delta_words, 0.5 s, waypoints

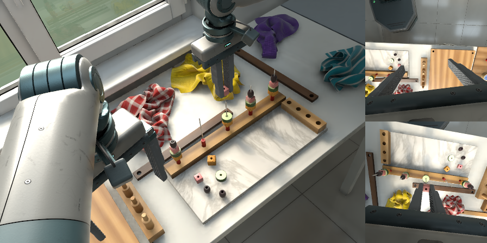R 18 583 591, 0 100 0, -82 0 -57, 18. L -162 479 245, 0 100 0, -70 0 -71, 128. Camera 780, -12 76 64, 99 15 0

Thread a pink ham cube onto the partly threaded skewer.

R right 1 down 32 near 2 tipaway 0 close 2 L right 0
